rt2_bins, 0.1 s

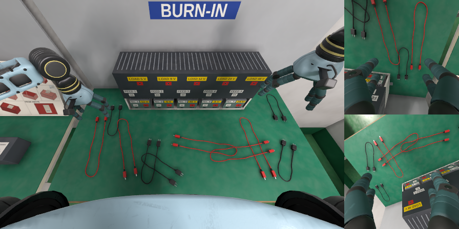R 393 -350 349, 0 0 -100, 42 91 0, 112, tips 19 -66 131, 19 66 131, -19 66 131, -19 -66 131. L 419 315 217, -1 -2 -100, -12 99 -1, 90, tips 19 53 131, 19 -54 131, -19 -54 131, -19 53 131. Base. Head 0 57. Camera 124 0 651, 55 0 -84, 0 -100 0

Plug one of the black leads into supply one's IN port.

0 128 128 128 128 128 128 0 128 128 128 128 128 128 128 128 128 128 128 128 140 128 115 127 128 132 96 128 126 128 128 130 128 128 130 128 128 126 128 128 128 128 128 128
